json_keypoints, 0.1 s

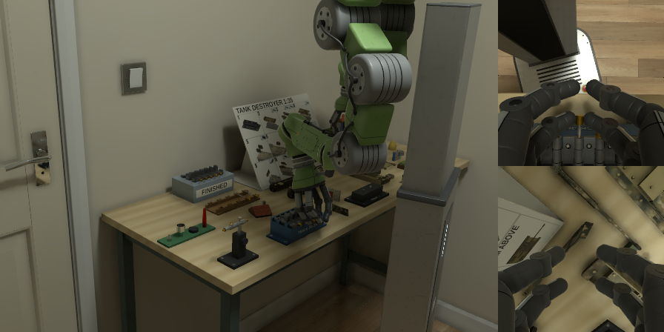R 282 -541 136, 0 0 -100, -89 -46 0, 29, tips 18 -22 146, 18 23 147, -18 22 147, -18 -22 147. L 144 90 62, -38 11 -92, 28 96 0, 5, tips 18 12 146, 18 -9 146, -18 -12 147, -18 11 146. Base. Camera -281 1338 658, 43 -84 -33, -88 -47 3
{"right": {"points": [281.8, -541.0, 256.3, 304.1, -529.9, 136.4, 260.6, -552.6, 136.3], "thumb": [18.4, -22.2, 146.3], "index": [18.4, 22.8, 147.0], "middle": [-18.4, 22.4, 146.8], "ring": [-18.4, -22.2, 146.7]}, "left": {"points": [190.1, 75.8, 172.2, 147.9, 101.4, 62.1, 141.1, 77.8, 62.0], "thumb": [18.5, 11.7, 146.1], "index": [18.4, -8.8, 145.8], "middle": [-18.4, -12.3, 146.8], "ring": [-18.4, 10.6, 146.4]}, "base": [0.0, 0.0, 0.000]}

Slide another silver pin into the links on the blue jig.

{"right": {"points": [281.9, -541.0, 256.3, 304.1, -529.9, 136.3, 260.6, -552.6, 136.2], "thumb": [18.4, -22.5, 146.3], "index": [18.4, 22.7, 147.0], "middle": [-18.4, 22.5, 146.8], "ring": [-18.4, -22.3, 146.6]}, "left": {"points": [178.7, 76.1, 172.1, 137.8, 106.4, 62.0, 128.3, 73.3, 61.8], "thumb": [18.4, 15.4, 146.9], "index": [18.4, -15.0, 146.8], "middle": [-18.4, -15.3, 146.8], "ring": [-18.4, 15.2, 147.0]}}
